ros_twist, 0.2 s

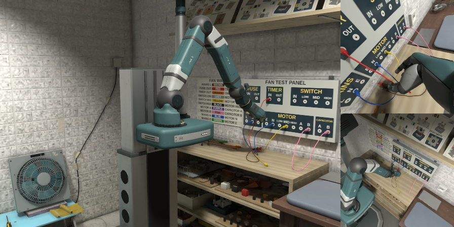R 113 552 209, -51 66 -55, 86 30 -42, 21, tips 15 22 124, 15 72 125, 6 44 74. Base. Camera 1015 -828 457, -75 65 -14, 66 75 -1

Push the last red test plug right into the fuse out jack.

twist: {linear: {x: 0.000, y: -0.002, z: -0.006}, angular: {x: 0.00, y: -0.01, z: 0.03}}
gripper: {position: 0.021}
thumb: {thumb_x: 0.000, thumb_y: 0.000, thumb_z: 0.000}
index: {index_x: 0.000, index_y: 0.000, index_z: 0.000}
middle: {middle_x: 0.000, middle_y: 0.000, middle_z: 0.000}
cmd_vel: {linear: {x: 0.000, y: 0.000}, angular: {z: 0.00}}
